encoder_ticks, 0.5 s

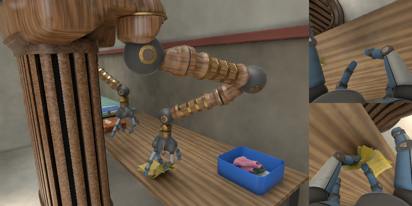R joints 24 80 -133 130 48 -61 32, 350 -15 81, 1 12 -99, 4 99 12, 3, tips 0 -12 174, 115 0 177, 0 10 173, -116 0 177. L joints 80 98 -133 132 65 -53 -13, 397 425 149, 0 0 -100, -34 94 0, 40, tips 0 29 179, 146 0 157, 0 -30 179, -146 0 157. Torso joints 458. Base. Camera -314 -770 649, 62 76 -22, 77 -64 -4
2321,2955,538,3525,2591,1356,2414,3,0,-12,174,115,0,177,0,10,173,-116,0,177,2953,3166,536,3547,2783,1443,1905,40,0,29,179,146,0,157,0,-30,179,-146,0,157,458,0,0,2048

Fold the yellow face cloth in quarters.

2212,2967,611,3485,2714,1286,2431,0,0,-2,168,115,0,177,0,-5,163,-115,0,177,2953,3166,536,3547,2783,1443,1905,40,0,29,179,145,0,158,0,-30,178,-146,0,157,458,0,0,2048
